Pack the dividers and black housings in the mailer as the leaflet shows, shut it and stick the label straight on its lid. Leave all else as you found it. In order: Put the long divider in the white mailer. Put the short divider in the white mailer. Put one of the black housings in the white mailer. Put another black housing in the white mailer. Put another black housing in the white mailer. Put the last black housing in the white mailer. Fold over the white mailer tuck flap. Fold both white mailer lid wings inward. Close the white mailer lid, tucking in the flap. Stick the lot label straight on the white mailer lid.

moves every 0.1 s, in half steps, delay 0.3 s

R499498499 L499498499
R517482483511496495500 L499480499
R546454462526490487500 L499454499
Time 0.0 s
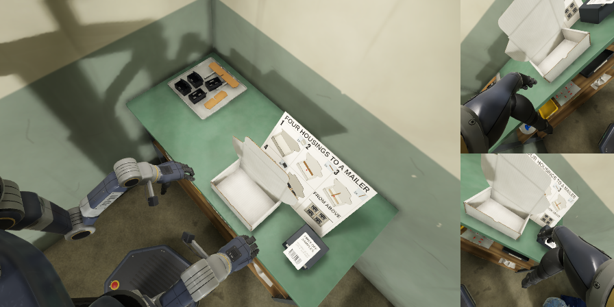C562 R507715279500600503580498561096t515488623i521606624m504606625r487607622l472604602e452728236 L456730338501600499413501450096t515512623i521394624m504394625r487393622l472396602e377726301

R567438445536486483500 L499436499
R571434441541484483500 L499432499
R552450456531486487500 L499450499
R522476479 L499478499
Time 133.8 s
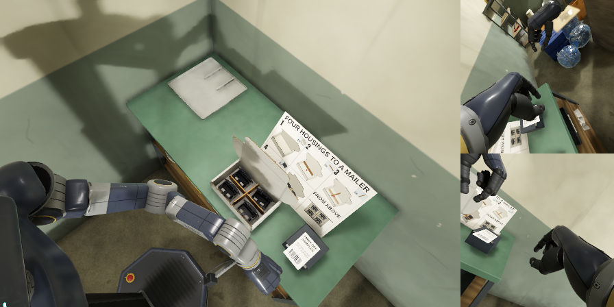C562 R549713212551573545555432548005t515532624i516562626m507543574r490540566l478539559e461723222 L526708260509599507431502572005t515468624i516438625m506457574r490460566l479461560e450695316

Rt533518494i499534499m498506525r500498510l501500504
Rt547535480i502559488m496544550r497519544l498504524
Rt538549465i509566474m497589537r493568551l490535544
Rt508553457i509544475m499599498r493600519l485572529
Rt491538469i508520484m502563476r496577489l483576498
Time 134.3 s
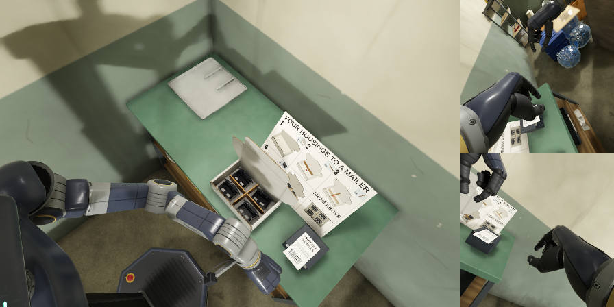C562 R549713212551573545555432548008t539542622i515584627m505545592r490538574l478538563e461723222 L526708260509599507431502572005t515468624i516438625m506457574r490460566l479461560e450695316

Rt489518485i504507493r500533482
Rt493506496i503504496m501506493r500510491l497516487
Rr500506494l499505495
Rt498501500r499505495 Lt509497500i500496501m500500503
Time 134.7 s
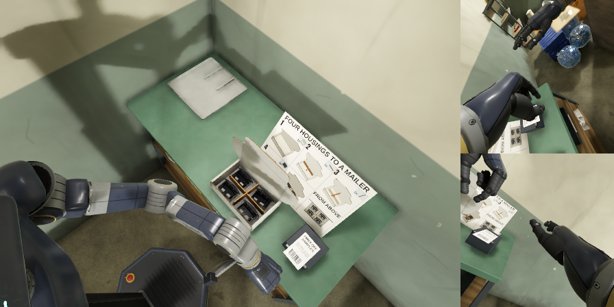C562 R549713212551573545555432548029t560601576i525641600m504650606r483636606l462614594e461723222 L526708260509599507431502572005t515468624i516438625m506457574r490460566l479461560e450695316

Ri500500499 Lt534482494i498466500m499494525r500502510l500501503
Lt547465481i502441489m497456550r497481544l498496523
Ri499500500 Lt539451465i509434475m497411536r492432551l489467543
Lt508447457i510455474m498401498r493400518l484428529
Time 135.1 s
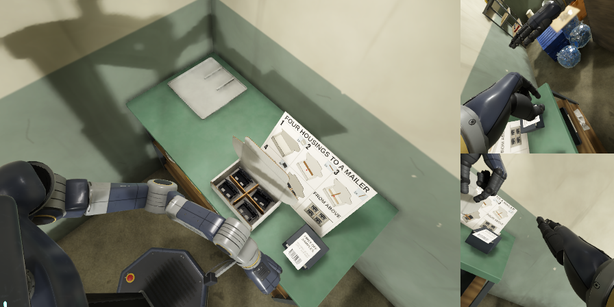C562 R549713212551573545555432548030t556604575i527644597m504653602r482644598l460623585e461723222 L526708260509599507431502572005t521466624i516435626m506457577r490460566l479461560e450695316

Ri500500501 Lt491462468i508481486m501437476r496419486l483428503
Lt493483484i504493493
Lt495494495i502496495m501494494r500489490l498486490
Ri500501498 L496498501t496497499i501497496m501498498r500496496l499492493
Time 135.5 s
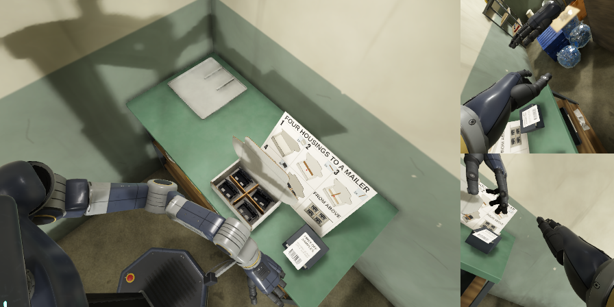C562 R549713212551573545555432548030t555604575i526644597m504653602r482644598l460623585e461723222 L526708260509599507431502572033t566408584i524362603m503358614r482377614l466408604e450695316

R497494520501498501500 L491496520496490498500t496498500l499494494
R496488545503498503500 L483492543487480498500t497500502
R494482572503496506500i500501498 L473488570480468497500t499500500m500501500
R492480593504494507500i500501498 L464486590476458495500m500501500l500501501
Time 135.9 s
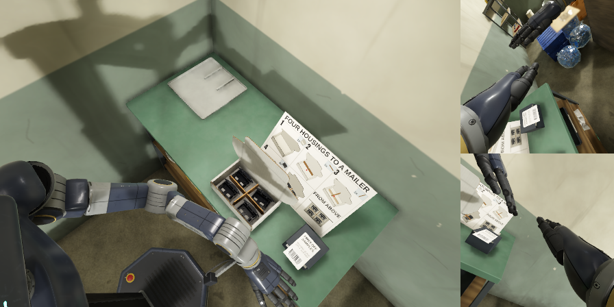C562 R549713212551573545555432548029t555604575i527643597m504653602r482644598l460623585e460723222 L526707260509599506430502571029t557396574i527357597m504348604r482355598l460379587e449696317

R492478602504494507500 L461484598472454494500m500496495l500498497
R493476600504494507500 L461484601469454494500
R495476599504494507500 L462486599470456492500
R495478599504494507500 L461486598470456492500
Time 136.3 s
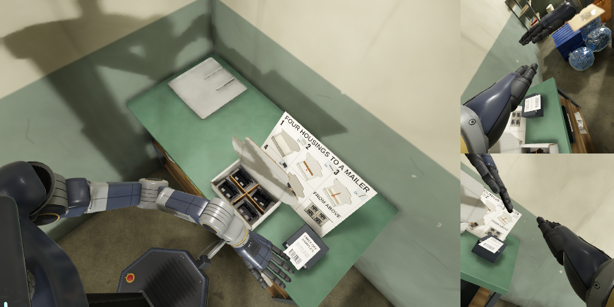C562 R548710230545574549557434549028t555604575i526641600m504653602r482644598l460623585e454723227 L520705276513599493414515549026t555396574i527357597m505353609r483355598l461380589e435707322

R494478602505496509500 L461486601469458491500
R494478602505496509500 L459486602469458488500
R494478602504494507500 L459486602469458488500
R493478600504494507500 L459484602468458486500
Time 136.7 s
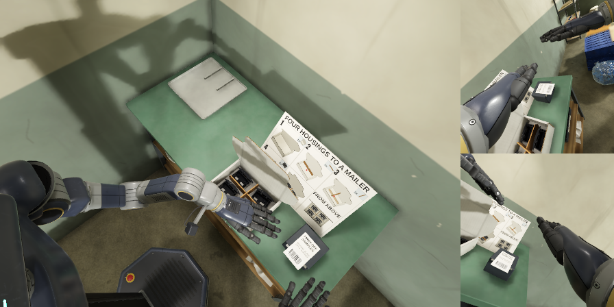C562 R547705252538576553559436550028t555604575i526641600m504653602r482644598l460623585e450722226 L512701298525594476405528511028t556396574i527357597m505350606r483355598l461379588e418716320

R495478599504494507500 L459486602468460484500
R496478600504494507500 L456488602469460482500
R494480602504496507500 L456486602469462479500
R492484602504496507500 L459486602468464478500
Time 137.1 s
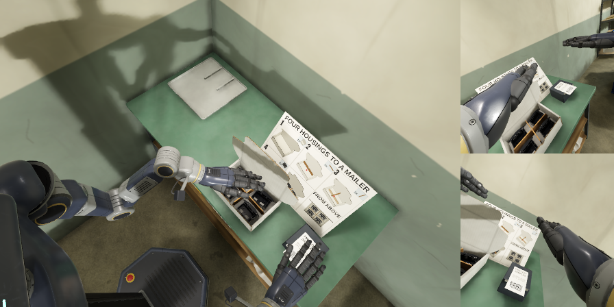C562 R546701275530577557561439550028t555604575i526641600m504653602r482644598l460623585e457723219 L504698321544583465411536473028t556396574i527357597m505350606r483355598l461379588e405721314

R483494601501496504500 L461490601469464477500
R476504600496500498500 L465496600469464477500
R468516597493504493500 L479510591465468475500
R459524594490504487500 L499528581462474475500
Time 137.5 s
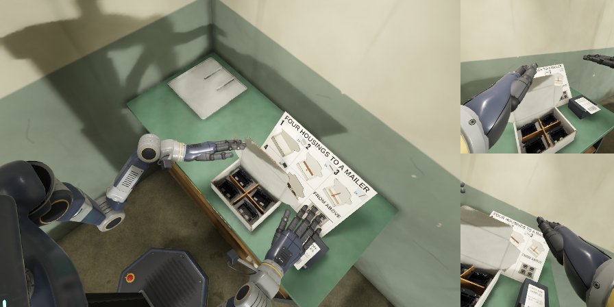C562 R544697298523577559563441551028t555604575i526641600m504653602r482644598l460623585e473723215 L496694344567564463430539440028t556396574i527357597m505350606r483355598l461379588e399723307

R455530592488504487500 L524548569458480476500
R455532589488504487500 L542564556454486478500
R455534589488504487500 L555576550451488477500m500501500
R455532587489506488500 L561580544451490477500m500497496
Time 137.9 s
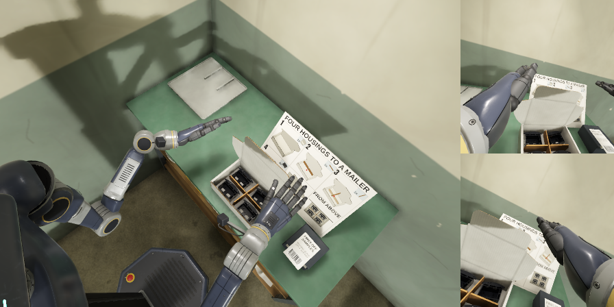C562 R536701320529579554560441554028t555604575i526641600m504653602r482644598l460623585e481721221 L494697364585540466453529417028t556396574i527357597m505350606r483355598l461379588e398723305

R461526573492504488500 L554570534459492481500
R470518556493502490500 L540554525469494485500l500501501
R481510529496502496500 L522530512482496492500l499498497
R493502507 L508508500
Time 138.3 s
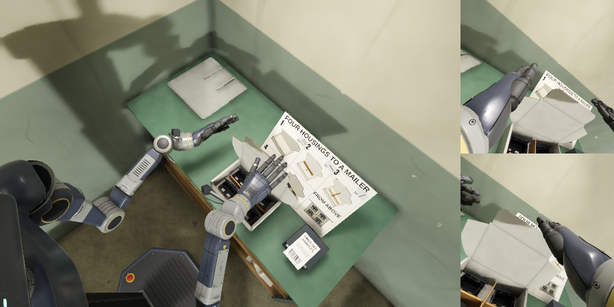C562 R527709340538581545557441558028t555604575i526641600m504653602r482644598l460623585e488718232 L507713375592511463463504407027t556396574i527357597m504351608r483355598l461379588e402722310

hold
R499498496 L500498494
hold
hold
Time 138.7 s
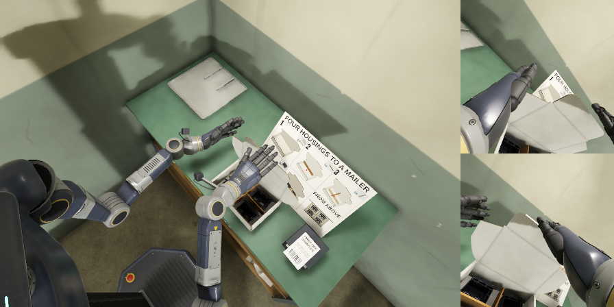C562 R524711345541581542556441559028t555604575i526641600m504653602r482644598l460623585e489717236 L511718378594502465465495406028t556396574i527357597m505350607r483355598l461380588e404722312

L500500497
R500500497 L502498496
R500500497 L500498494
R500500497
hold
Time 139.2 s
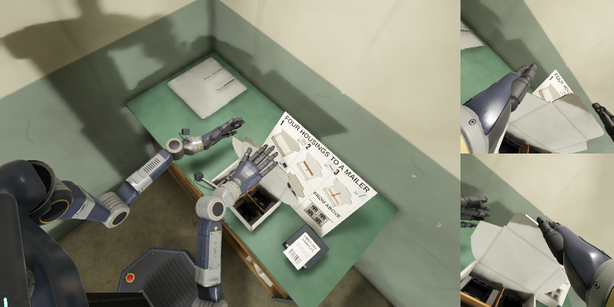C562 R524711345541581542556441559028t555604575i526641600m504653602r482644598l460623585e489717235 L511718378594503465465495406028t556396574i527357597m505350606r483355598l460379588e404722312

hold
R499508499
R497518497e500502492
R493526493
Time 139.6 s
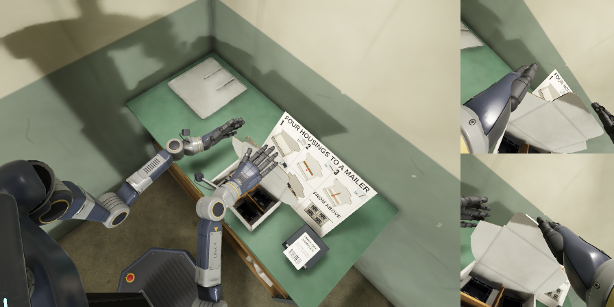C562 R524711345541581542556441559028t555604575i526641600m504653602r482644598l460623585e489717235 L511718377594503465465495406028t556396574i527357597m505350606r483355598l460379588e404722311

R490528487501500499500
R481522483 Ll500501501
R474518475501500499500 Ll500498497
R471518472i501500500
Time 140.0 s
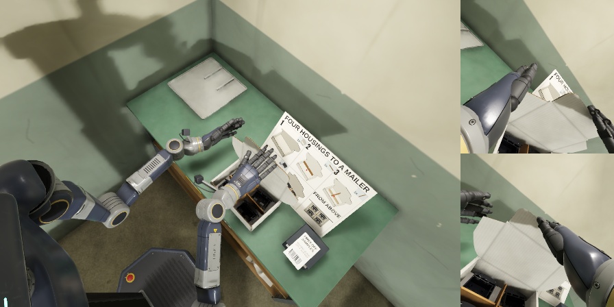C562 R523716344541580543555440558030t555604575i526644597m504653602r482644598l460623585e487718232 L511718377594503465465495406028t556396574i527357597m505350606r483355598l460379588e404722312

R472520474500502500500i501499501
R478528480503502497500i501499501
R482538484506500494500m500499501
R486548485506500494500i501497502m500499502r501498503
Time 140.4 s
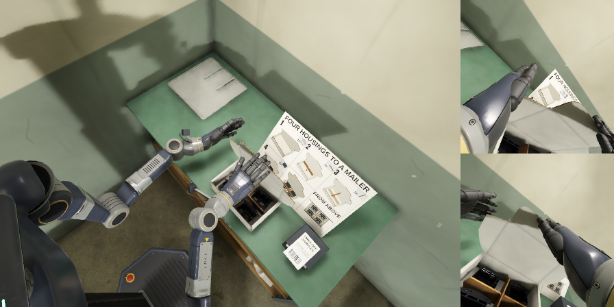C562 R517718339543578545554437556031t555604575i527646594m504653602r482646596l460623585e480721226 L511718377594503465465495407028t556396574i527357597m505350606r483355598l461380588e404722312

R490556490506502494500m500499502
R497562497504502496500i501496503m500499502
R506568503503502497500i501496504m500496505r500495506
R510574507501500499500r500494508
